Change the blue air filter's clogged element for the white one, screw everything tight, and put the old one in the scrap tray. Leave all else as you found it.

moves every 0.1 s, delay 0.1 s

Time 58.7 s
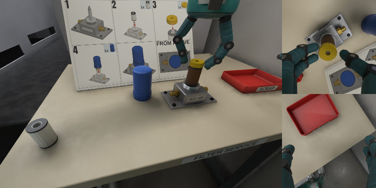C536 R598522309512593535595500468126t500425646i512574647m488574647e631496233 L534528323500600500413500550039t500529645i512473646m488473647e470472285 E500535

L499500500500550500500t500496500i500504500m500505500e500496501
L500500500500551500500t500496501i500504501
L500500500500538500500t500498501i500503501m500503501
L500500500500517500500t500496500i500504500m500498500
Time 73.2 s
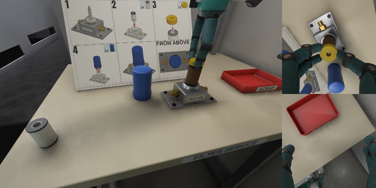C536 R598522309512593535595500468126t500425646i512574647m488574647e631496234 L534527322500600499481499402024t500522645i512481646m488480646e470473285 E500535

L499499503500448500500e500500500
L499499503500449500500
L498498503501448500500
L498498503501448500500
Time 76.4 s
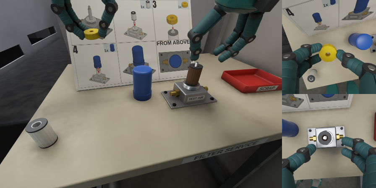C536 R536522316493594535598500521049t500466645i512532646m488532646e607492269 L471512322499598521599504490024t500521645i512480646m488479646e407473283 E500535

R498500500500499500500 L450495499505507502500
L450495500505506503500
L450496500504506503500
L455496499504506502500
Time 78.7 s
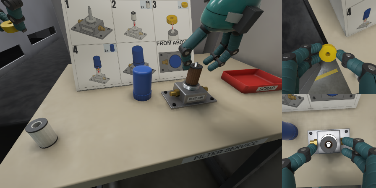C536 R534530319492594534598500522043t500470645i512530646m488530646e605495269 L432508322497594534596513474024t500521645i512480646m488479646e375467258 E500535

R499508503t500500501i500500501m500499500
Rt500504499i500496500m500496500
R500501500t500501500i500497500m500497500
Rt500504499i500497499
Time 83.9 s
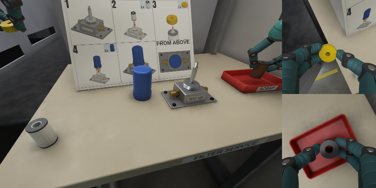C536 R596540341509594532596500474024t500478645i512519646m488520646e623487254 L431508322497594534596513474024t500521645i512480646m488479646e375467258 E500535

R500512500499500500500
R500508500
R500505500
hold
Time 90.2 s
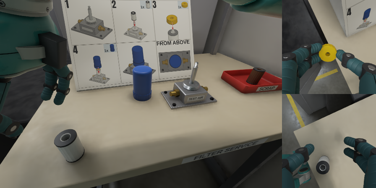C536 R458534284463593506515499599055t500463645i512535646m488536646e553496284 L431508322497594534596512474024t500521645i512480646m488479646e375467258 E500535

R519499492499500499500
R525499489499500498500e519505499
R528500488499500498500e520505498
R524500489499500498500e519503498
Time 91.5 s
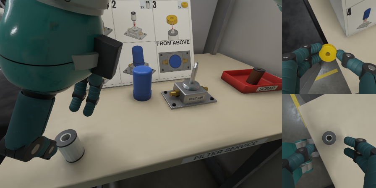C536 R474534277466594505516500599055t500463645i512535646m488536646e566498283 L431508322497594534596513474024t500521645i512480646m488479647e375467258 E500535

R495512502t500504500i500496500m500496500
R494515502t500505500m500495500
R493516501t500505500i500495500
R494514501t500502500i500499500m500499500
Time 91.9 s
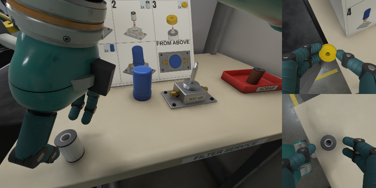C536 R471541277466594505515500599047t500468645i512532646m488532646e564501282 L432508322497594534596513474024t500521645i512480646m488479647e375467258 E500535

R496511501t500506499i500495500m500496500
R498508500t500505500m500495500
R499505500
Rt500500501i500499500m500499500 Lt500486495i500511496m500511496
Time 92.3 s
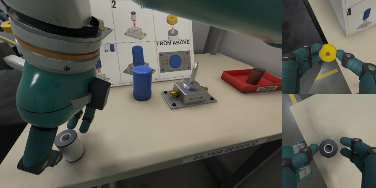C536 R469544278466594505516500599039t500472645i512528646m488528646e563503281 L432508322497594534596513474024t500521645i512480646m488479647e375467258 E500535

Rt500506498i500495499m500496499
Rt500503500i500497500m500497500
Rt500504500i500491500m500491500
Rt500503501i500497501m500497501
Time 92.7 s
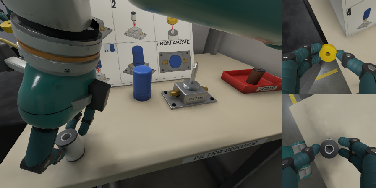C536 R469545278466594505516500599030t500476645i512523646m488524646e563503281 L432508322497594534596513474024t500521645i512480646m488479646e375467258 E500535

Rt500504500i500496500m500496500
Rt500499500i500499500m500500501
Rt500504499i500496499m500495499
Rt500510496i500492497m500491497
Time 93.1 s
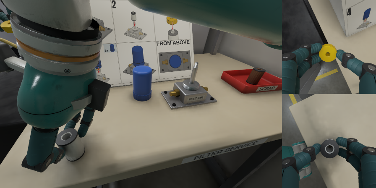C536 R469544278466594505516500599027t500477645i512521647m488522647e563503281 L431508322497594534596513474024t500521645i512480646m488479646e375467258 E500535

Rt500515495i500489497m500488496
hold
Rt500514495i500490497m500489496
Rm500488496
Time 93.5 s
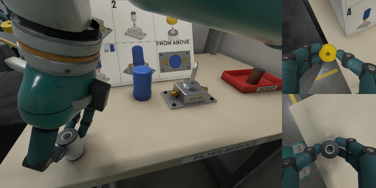C536 R469545278466594505516500599023t500480645i512519646m488520646e563503281 L431508322497594534596513474024t500521645i512480646m488479646e375467258 E500535

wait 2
R499495500
R500489500
R501480500
R503473502500502499500
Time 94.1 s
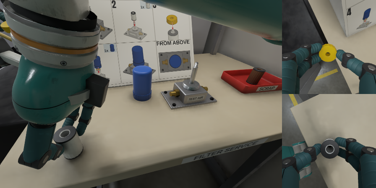C536 R469542278466594505515500599023t500480645i512519646m488520646e563502282 L431508322497594534596513474024t500521645i512480646m488479646e375467258 E500535

R509471507499506498500
R517472512499511498500e508488505
R527477518499518498500
R535482522498523498500
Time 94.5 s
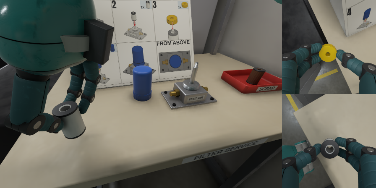C536 R474530281468595508525500597023t500480645i512519646m488520646e564496284 L431508322497594534596512474024t500521645i512480646m488479646e375467258 E500535

R539484526499525498500
R541487527500526498500
R542487527500527498500e530485498
R542487527500527499500e531479498
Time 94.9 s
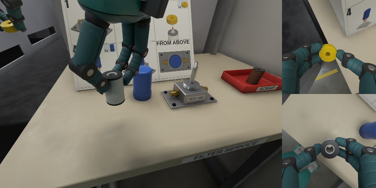C536 R493522293477596518563501578023t500480645i512519646m488520646e579490284 L431508322497594534596512474024t500521645i512480646m488479646e375467258 E500535

R541487528501526500500e530482496
R541488527502526500500e527486493
R541488526503525500500e529480492
R540489526503523501500e528480491
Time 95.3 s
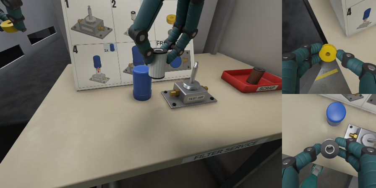C536 R509517304485595526586500551023t500480645i512519646m488520646e589484282 L432508322497594534596512474024t500521645i512480646m488479646e375467258 E500535

R538493525502519501500e525489489
R534496523502513501500
R528500519502507501500
R523503515501503500500
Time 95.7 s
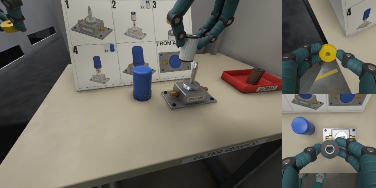C536 R528514316492594533597500523023t500480645i512519646m488520646e603478276 L431508322497594534596513474024t500521645i512480646m488479646e375467258 E500535

R515502510
R510502506
hold
hold
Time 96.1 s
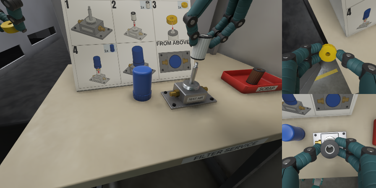C536 R534515320493594534598500522023t500480645i512519646m488520646e606478274 L431508322497594534596512474024t500521645i512480646m488479646e375467258 E500535

hold
R500500500499500500500
R500501500
R499503500498500499500
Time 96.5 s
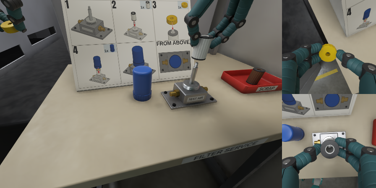C536 R534515320493594533598500522023t500480645i512519646m488520646e606478274 L431508322497594534596513474024t500521645i512480646m488479646e375467258 E500535

R499504500498500499500
R499505500498500500500
R499508500498500500500
R499510500
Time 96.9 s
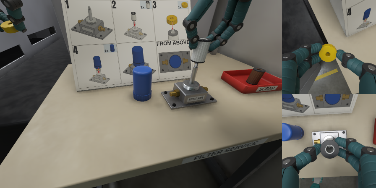C536 R534518320493595530598500522023t500480645i512519646m488520646e605479274 L432508322497594534596513474024t500521645i512480646m488479646e375467258 E500535

R500512500
R500514500
R500516500
R500518500
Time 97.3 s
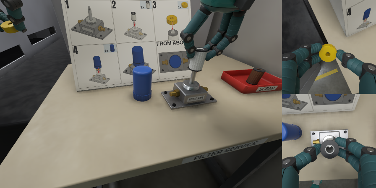C536 R534524320493595530598500522023t500480645i512519646m488520646e605482274 L432508322497594534596513474024t500521645i512480646m488479646e375467258 E500535

R500519500
R501518500
R500514499
R500509500
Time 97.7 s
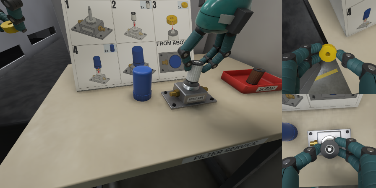C536 R534531320493595529598500522023t500480645i512519646m488520646e605485273 L432508322497594534596512474024t500521645i512480646m488479646e375467258 E500535

R500505500
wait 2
Rt500507498i500495499m500494498
Rt500501500i500500501m500499500
Rt500499500i500502500m500502500
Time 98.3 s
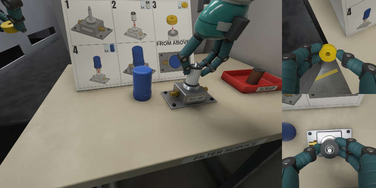C536 R534533320493595530598500522025t500478645i512520647m488521646e605487272 L431508322497594534596513474024t500521645i512480646m488479646e375467258 E500535

Rt500497500i500503500m500503500
Rt500496500i500504500m500504500
Rt500492500i500509500m500508500
Rt500489500i500512500m500511500
hold
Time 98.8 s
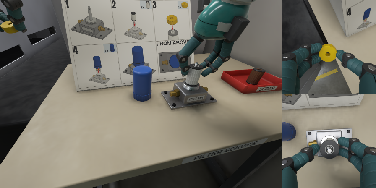C536 R534533320493595530598500522037t500472645i512526647m488527646e605487272 L432508322497594534596512474024t500521645i512480646m488479646e375467258 E500535

hold
hold
L503500500
R500499500 L509501500499499499500
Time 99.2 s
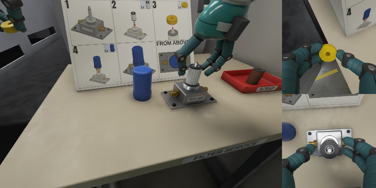C536 R534533320493595530598500522051t500465645i512534647m488534646e605487272 L432508322497594534596513474024t500521645i512480646m488479646e375467258 E500535

R500497500 L518502500498498499500i500510497m500512495
R500494500 L529503501497496498500
R500488500 L539504501496495498500
R500481500 L547505501495494498500
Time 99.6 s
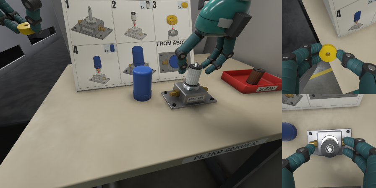C536 R533530320493595530598500522052t500465645i512534647m488534646e605485273 L444510322498595530597509478024t500521645i512480646m488479646e383470267 E500535

R503476501 L551505501495493498500t500488496i500509498m500510497
R508474502500502500500 L551506500495493498500t500491497i500507498m500508497
R517475505500504500500 L551506500495494498500m500508498
R527480507500506500500 L551505501495494498500i500507498
